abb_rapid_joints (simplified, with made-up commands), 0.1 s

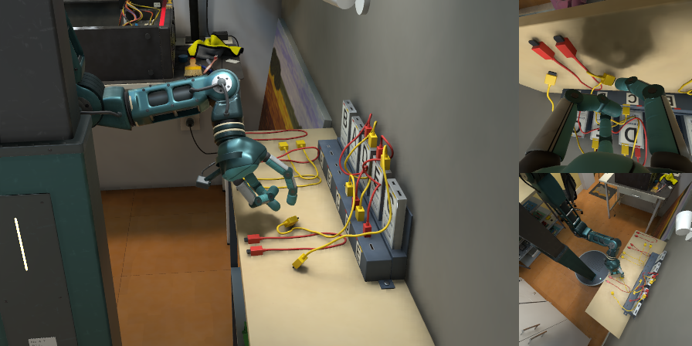R joints 89 7 92 -42 -93 -41, -16 -433 49, -21 -58 -79, 79 -57 21, 27, tips 0 15 120, 22 13 153, -22 13 152. Torso joints 720. Base. Camera -1047 -286 688, 87 -9 -48, -11 -99 0
MoveAbsJ [88.6,6.9,92.1,-42.3,-93.3,-40.5], v10, fine, tool0;
g_MoveTo 27.4;
Set_thumb [0.0,14.9,119.5];
Set_index [22.3,12.9,153.0];
Set_middle [-22.0,12.7,152.5];
Set_torso [719.6];
Set_base [0.0,0.0,0.0];

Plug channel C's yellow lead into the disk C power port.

MoveAbsJ [89.2,5.9,92.4,-41.8,-90.5,-40.0], v40, fine, tool0;
g_MoveTo 27.5;
Set_thumb [0.0,15.2,119.3];
Set_index [23.0,13.1,153.0];
Set_middle [-22.2,12.4,151.8];
